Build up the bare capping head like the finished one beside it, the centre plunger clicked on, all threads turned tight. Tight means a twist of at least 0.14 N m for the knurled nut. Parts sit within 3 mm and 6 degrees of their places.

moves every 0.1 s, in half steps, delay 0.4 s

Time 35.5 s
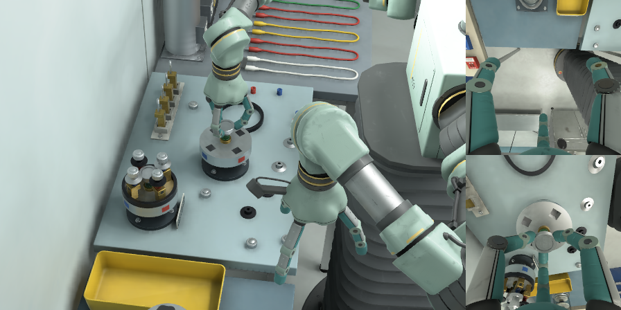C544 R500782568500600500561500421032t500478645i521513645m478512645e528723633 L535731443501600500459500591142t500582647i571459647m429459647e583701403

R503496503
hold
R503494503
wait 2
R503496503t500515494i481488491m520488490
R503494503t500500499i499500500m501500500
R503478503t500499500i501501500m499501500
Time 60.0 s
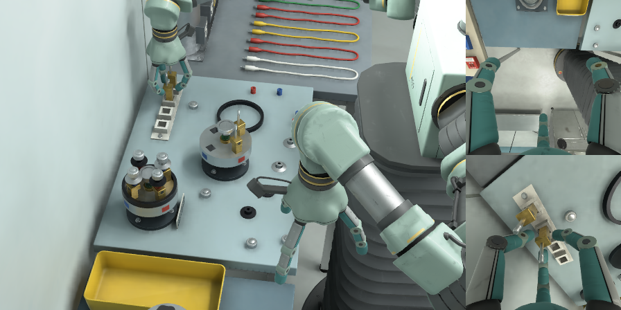C544 R463798622500600500539500408035t500474647i522513647m478513647e531728638 L535731443500600500459500591142t500582647i571459647m429459647e584702403

hold
hold
Rt500504500i496498500m504498500
Rt500505500i495497500
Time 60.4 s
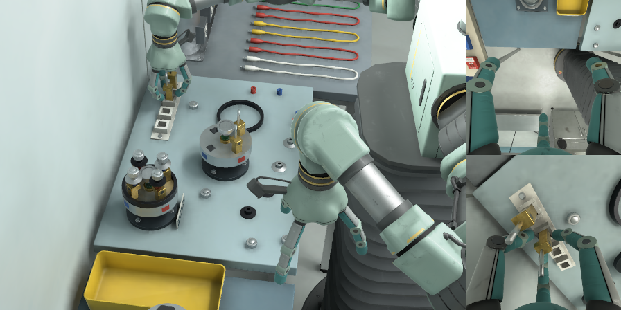C544 R463802621500600500539500408035t500474647i522513647m478513647e531730637 L535731443500600500459500591142t500582647i571459647m429459647e584702403

R504496501t500505500i495497500m504497500
Rt500505500i495497500m505497500
Rt500505500i495497500
Rt500505500i495497500m505498500
Rt500505500i494497500m505497500
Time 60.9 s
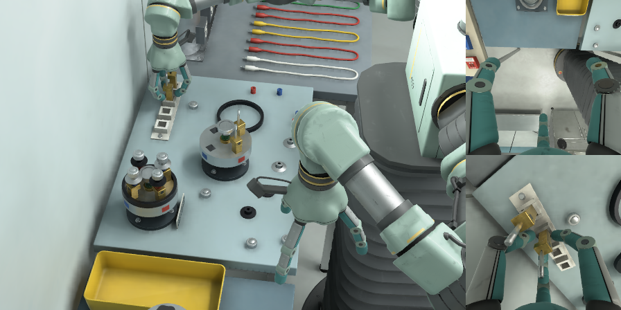C544 R463802622500600500539500408030t500477647i519511647m480512647e531731637 L535731443500600500459500591142t500582647i571459647m429459647e584702403

Rt500501499i497498498m502499499
Rt500504498i493496496m506496497
Rt500508496i489494493m510494494
Rt500510495i488493493m512494493
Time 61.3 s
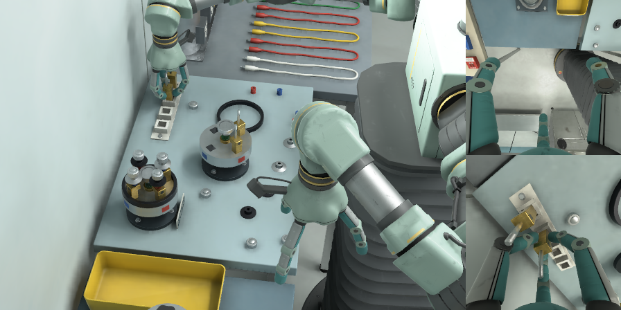C544 R463802622500600500539500408019t500483647i515509648m484509647e531730637 L535731443500600500459500591142t500582647i571459647m429459647e584702403

Rm511494494
Rt500509496
hold
hold
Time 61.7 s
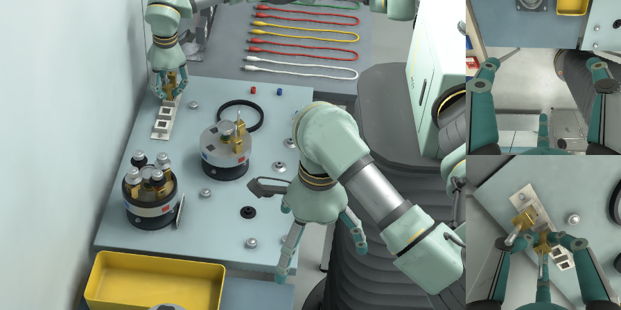C544 R463802622500600500539500408017t500483647i513508647m485508647e531730637 L535731443500600500459500591142t500582647i571459647m429459647e584702403

R502494501
R502492501
R502484501
R504472499
R504450499
R505428497500494500500i491495496m511492494
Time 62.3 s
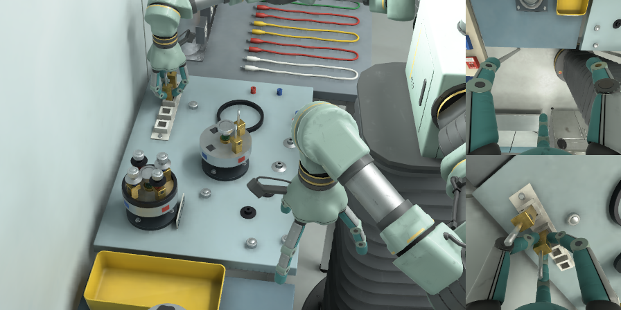C544 R463802622500600500539500408016t500484646i513508647m485508646e531730637 L535731443500600500459500591142t500582647i571459647m429459647e584702403

R511412487500472500500i494497497m510491494
R518408472500446500500t500509496i497499499m509489494
R525416456500416500500
R531426447500398500500
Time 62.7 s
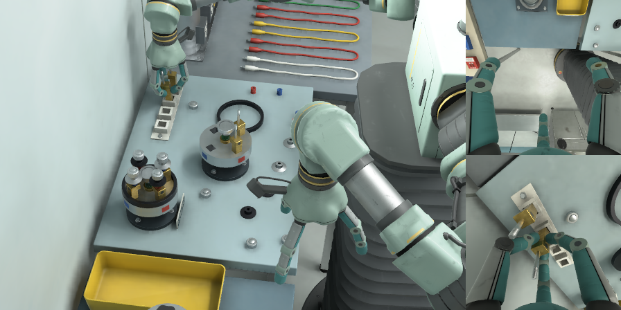C544 R463799621500600500539500408014t500484646i510506645m486510646e531729638 L535731443500600500459500591142t500582647i571459647m429459647e584702403

R535438440500384500500i499500500m508488494
R536446438500380500500
R536454436499376497500m507487494
R534458436499376497500
